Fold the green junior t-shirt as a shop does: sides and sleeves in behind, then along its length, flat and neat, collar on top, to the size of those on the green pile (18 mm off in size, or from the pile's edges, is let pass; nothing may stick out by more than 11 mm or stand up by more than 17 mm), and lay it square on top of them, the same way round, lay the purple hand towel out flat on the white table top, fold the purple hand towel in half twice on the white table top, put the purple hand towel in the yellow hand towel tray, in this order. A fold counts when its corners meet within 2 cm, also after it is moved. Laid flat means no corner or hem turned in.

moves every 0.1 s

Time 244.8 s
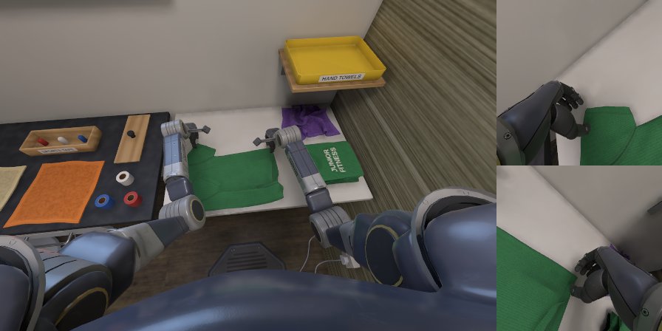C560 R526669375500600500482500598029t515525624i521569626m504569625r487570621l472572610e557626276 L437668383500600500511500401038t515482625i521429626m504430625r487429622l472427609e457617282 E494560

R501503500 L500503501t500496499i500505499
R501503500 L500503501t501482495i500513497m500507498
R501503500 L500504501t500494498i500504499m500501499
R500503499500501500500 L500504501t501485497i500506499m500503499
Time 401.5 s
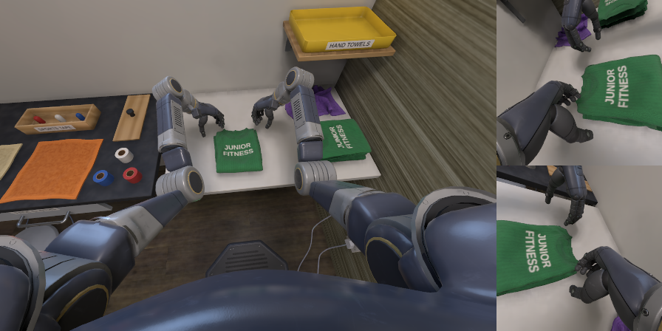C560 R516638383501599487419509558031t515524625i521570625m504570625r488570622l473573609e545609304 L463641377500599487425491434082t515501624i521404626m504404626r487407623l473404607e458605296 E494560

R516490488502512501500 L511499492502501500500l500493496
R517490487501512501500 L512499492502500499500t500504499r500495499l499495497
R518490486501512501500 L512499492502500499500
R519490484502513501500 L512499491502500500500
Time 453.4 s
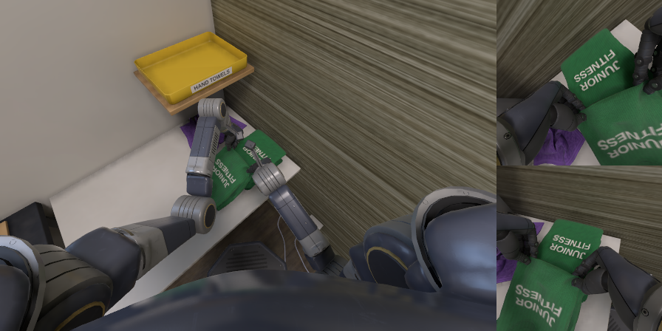C560 R504651336445580523570529565001t515538625i521553626m507553627r487547622l472549609e555629245 L483651363475595482434470431001t515462624i521446627m501447626r487452622l472451610e465615283 E494560

R512500511501500499500 L512500510501500499500
R513500510 L512500510502500499500
R512500510501500499500 L512501510502500499500
R512500510 L512501510
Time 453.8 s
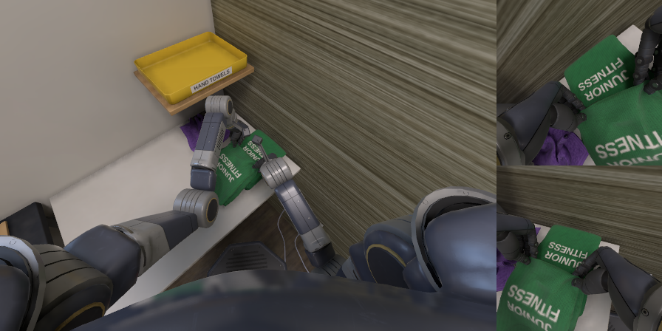C560 R509652341446581524570528566001t515538625i521553626m507554627r487547622l472549609e554629246 L488652368477596484434472431001t515462624i521446627m501447626r487452622l472451610e467612286 E494560

R512501509501500499500 L512500509501500499500
R512501509502501499500 L511500509502500498500
R511500509 L511500509
R510500509501500499500 L511501508501500499500
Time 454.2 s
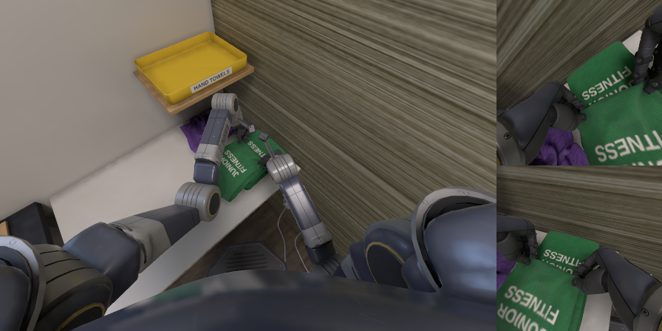C560 R514652346447581525571526566001t515538625i521553626m507554627r487547622l472549609e553629246 L493652372478596485433474430001t515462624i521446627m501447626r487452622l472451610e469608289 E494560

R510501508501500499500 L510500508501500499500
R510500508501500499500 L509500508502500499500
R510500508502500498500 L509500508502500498500
R510500507502500498500 L509501507502500498500
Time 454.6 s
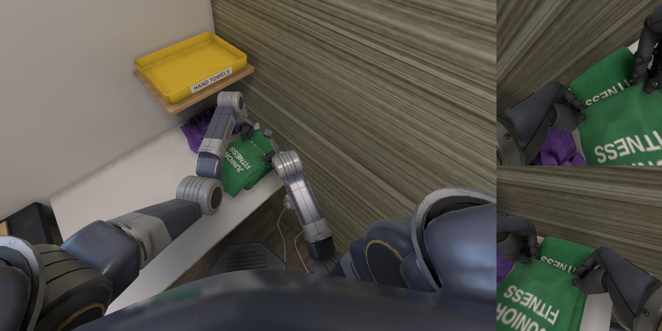C560 R519653350449582527571523566001t515538625i521553626m507554627r487547622l472549609e553629248 L498653376480597487433477430001t515462624i521446627m501447626r487452622l472451610e470605292 E494560

R509501507502500498500 L509500507502500498500
R508500507 L509500506502500498500
R508500506502500498500 L508501506502500498500
R508501506502500498500 L507501506502500498500
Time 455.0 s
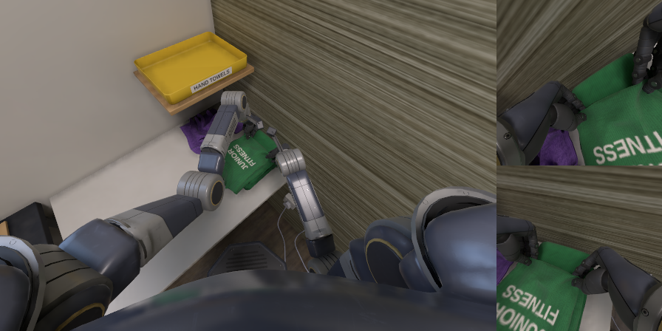C560 R523653354451582529571520567001t515538625i521553626m507554627r487547622l472549609e552629248 L502653380483598489432480429001t515462624i521446627m501447626r487452622l472451610e471602294 E494560

R507501506502500498500 L506501506502500498500
R506500505502500498500 L506501505502500498500
R506500505502500498500m498484491 L506500505502499499500
R506500505 L505500504502499499500
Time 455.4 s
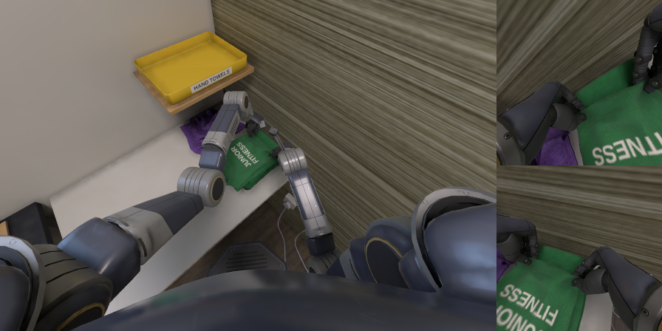C560 R526654356453583531572516568001t515538625i521553626m507554627r487547622l472549609e552630249 L505654383485599492432484429001t515462624i521446627m501447626r487452622l472451610e472600296 E494560

R505500504501500499500 L505501503502500498500
R505500503502500498500 L505501503502500498500
R505500503 L504500503502500499500
R504501503501501499500 L503500503501500499500
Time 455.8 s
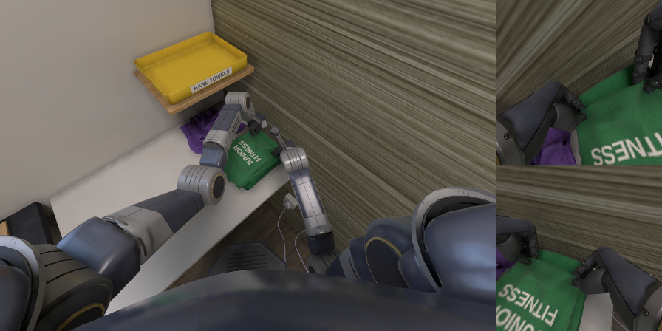C560 R529654358455583532572513568001t515538625i521553626m506554627r487547622l472549609e552630250 L507654385487599494432487428001t515462624i521446627m501447626r487452622l472451610e472599297 E494560

L502501501501500499500
hold
hold
Rt506546474i497473487m499485492
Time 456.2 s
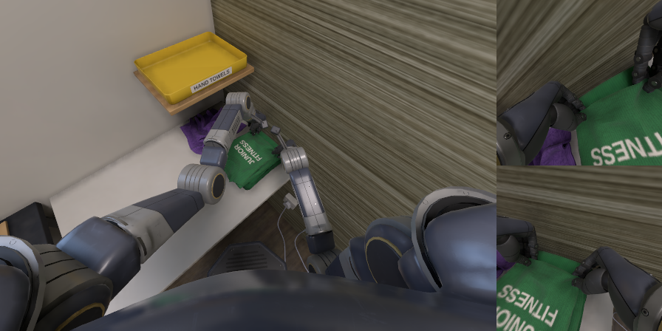C560 R529654359455583533573513567001t515538625i521553626m506554627r487547621l472549609e552630250 L508655385488599495431488428001t515462624i521445627m501447626r487452622l472451610e472599297 E494560

Rt506543476i497475488
Rt506544475i497474487
Rt506545474
Rt506546474i497474487
Rt504539480i497477489m498487493
Rt503532486i498482492m497489495
Rt502527490i498485494m498490496
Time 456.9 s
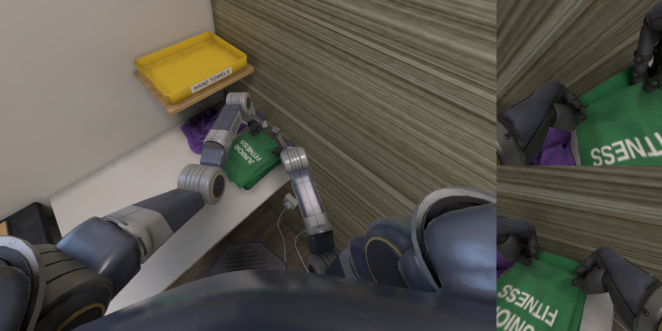C560 R529654359455583533573513567001t515538625i521553626m505554627r487547621l472549609e552630250 L508655385488599495431488428001t515462624i521445627m501447626r487452622l472451610e472599297 E494560

Ri499484494
Rt504527489
Rm500490495
hold
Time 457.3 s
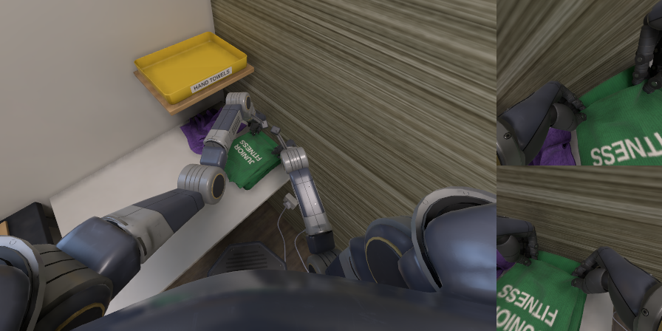C560 R529654359455583533573513567001t515537626i523552626m504554627r487547621l472549609e552630250 L508655385488599495431488428001t515462624i521445627m501447626r487452622l472451610e472599297 E494560

Rt502529489m500489495
hold
hold
Ri497484494
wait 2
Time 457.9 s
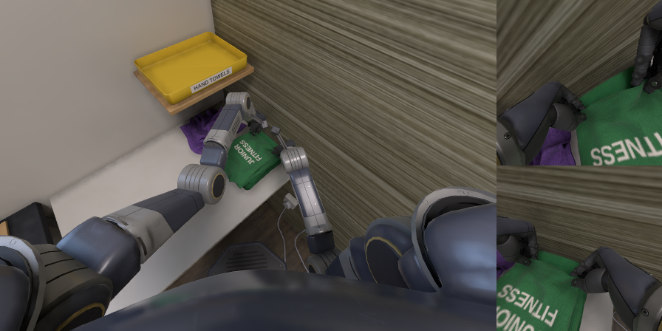C560 R529654359455583533573513567000t515537626i526550626m503553627r487547621l472549609e552630250 L508655385488599495431488428001t515462624i521445627m501447626r487452622l472451610e472599297 E494560

hold
Ri493488495
hold
hold
Ri498485494
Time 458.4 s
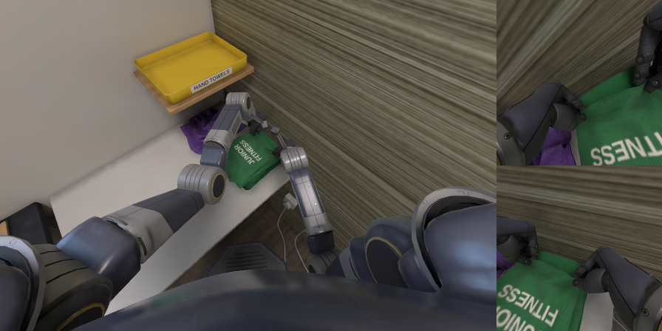C560 R529654359455583533573513567000t513538626i521552626m503553627r487547621l472549609e552630250 L508655385488599495431488428001t515462624i521445627m501447626r487452622l472451610e472599297 E494560

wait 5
Ri495488495
hold
Rt504529489
Ri497486494
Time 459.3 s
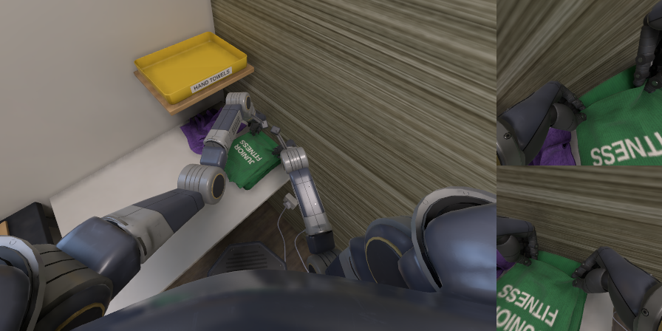C560 R529654359455583533573513567000t513538626i522550626m503553627r487547621l472549609e552630250 L508655385488599495431488428001t515462624i521445627m501447626r487452622l472451610e472599297 E494560

hold
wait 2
Rt506530489
Rt507530488i502484493
Rt507531487i502483493m502488494
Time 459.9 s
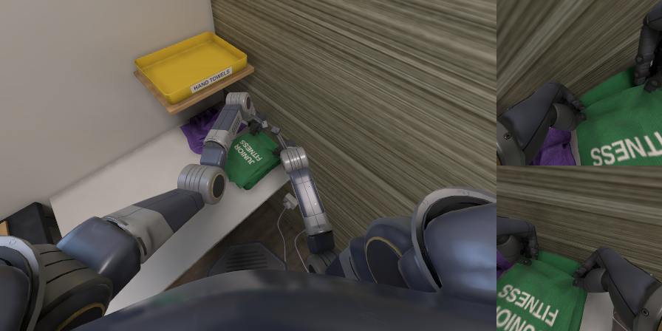C560 R529654359455583533573513567000t513538626i521551626m503554628r487547621l472549609e552630250 L508655385488599495431488428001t515462624i521445627m501447626r487452622l472451610e472599297 E494560

Rt506532487
Rt505531487
Rt504528489i496486494m501489494
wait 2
Ri493489495
